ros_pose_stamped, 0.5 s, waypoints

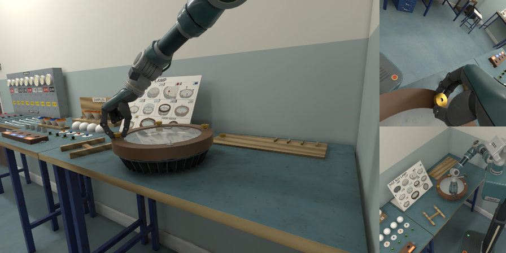R 333 -128 100, -1 0 -100, -21 98 0, 18, tips 15 31 124, 24 64 125, 6 64 125, -10 40 57, -21 40 52. Base. Camera -258 -481 249, 96 21 -21, 21 -98 -5
pose: {position: {x: 0.3333, y: -0.1276, z: 0.1004}, orientation: {x: 0.105, y: -0.995, z: -0.001, w: 0.005}}
gripper: {position: 0.0180}
thumb: {thumb_x: 0.0146, thumb_y: 0.0310, thumb_z: 0.1239}
index: {index_x: 0.0237, index_y: 0.0637, index_z: 0.1250}
middle: {middle_x: 0.0063, middle_y: 0.0643, middle_z: 0.1248}
ring: {ring_x: -0.0096, ring_y: 0.0405, ring_z: 0.0575}
little: {little_x: -0.0211, little_y: 0.0400, little_z: 0.0521}
base: {forward: 0.0000, left: 0.0000, turn_left: 0.000}

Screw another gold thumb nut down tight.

pose: {position: {x: 0.3328, y: -0.1270, z: 0.1004}, orientation: {x: -0.188, y: -0.982, z: 0.001, w: 0.003}}
gripper: {position: 0.0030}
thumb: {thumb_x: 0.0169, thumb_y: 0.0380, thumb_z: 0.1229}
index: {index_x: 0.0228, index_y: 0.0598, index_z: 0.1241}
middle: {middle_x: 0.0063, middle_y: 0.0612, middle_z: 0.1240}
ring: {ring_x: -0.0097, ring_y: 0.0428, ring_z: 0.0560}
little: {little_x: -0.0211, little_y: 0.0410, little_z: 0.0511}
base: {forward: 0.0002, left: 0.0000, turn_left: 0.000}
